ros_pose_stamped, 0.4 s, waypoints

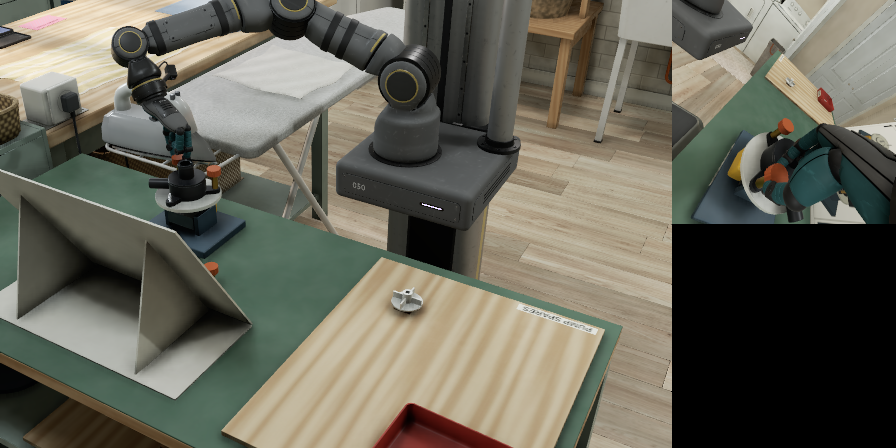R 383 -319 135, 0 -1 -100, 28 96 0, 10, tips 14 24 104, 13 56 105, 6 38 53. Base. Camera 1377 569 811, -74 -41 -53, -49 87 1
pose: {position: {x: 0.3834, y: -0.3191, z: 0.1350}, orientation: {x: 0.142, y: 0.990, z: -0.002, w: 0.003}}
gripper: {position: 0.0102}
thumb: {thumb_x: 0.0145, thumb_y: 0.0242, thumb_z: 0.1039}
index: {index_x: 0.0134, index_y: 0.0560, index_z: 0.1050}
middle: {middle_x: 0.0058, middle_y: 0.0380, middle_z: 0.0527}
base: {forward: 0.0000, left: 0.0000, turn_left: 0.000}

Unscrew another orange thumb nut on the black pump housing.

pose: {position: {x: 0.3837, y: -0.3190, z: 0.1357}, orientation: {x: -0.127, y: 0.992, z: 0.001, w: 0.001}}
gripper: {position: 0.0000}
thumb: {thumb_x: 0.0121, thumb_y: 0.0358, thumb_z: 0.1006}
index: {index_x: 0.0147, index_y: 0.0444, index_z: 0.1017}
middle: {middle_x: 0.0058, middle_y: 0.0375, middle_z: 0.0533}
base: {forward: 0.0001, left: 0.0000, turn_left: 0.000}
